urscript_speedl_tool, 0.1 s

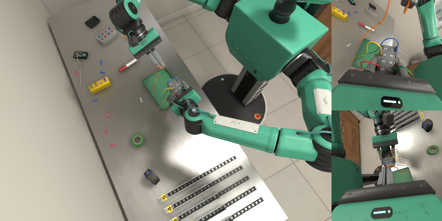R -45 655 445, 53 73 -43, -83 35 -43, 2. L 19 768 406, -25 46 85, 78 -43 46, 50. Base. Camera 988, -4 93 37, 100 4 0

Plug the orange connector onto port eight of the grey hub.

speedl(in_tool([0.067, -0.004, 0.215, 0.14, 0.07, 0.03]), a=5) # right
rq_move(255) # right
speedl(in_tool([-0.002, -0.001, -0.003, 0.00, 0.00, 0.00]), a=5) # left
rq_move(163) # left
set_base([0.000, 0.000, 0.00])
